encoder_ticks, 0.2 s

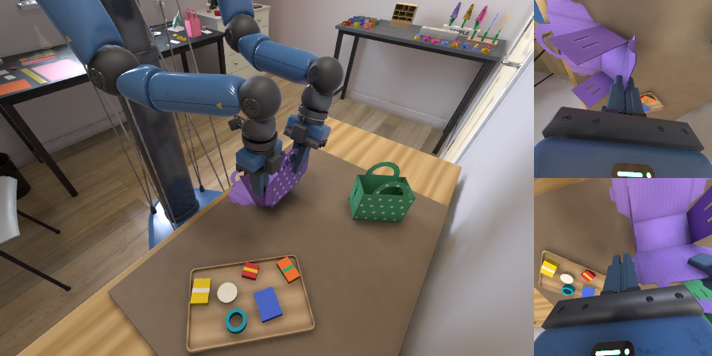R joints -18 14 83 0 -97 19, 501 -77 125, 0 0 -100, 1 100 0, 4. L joints -13 16 79 19 -90 -77, 522 37 128, 0 -34 -94, 100 -1 0, 6. Torso joints 824. Base. Camera 768 -385 552, -45 56 -69, 77 64 2
1839,2207,2996,2045,941,2262,4,1899,2229,2943,2267,1023,1178,6,824,0,0,2048

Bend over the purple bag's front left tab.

1836,2208,2993,2045,943,2264,7,1899,2229,2943,2268,1023,1177,6,824,0,0,2048
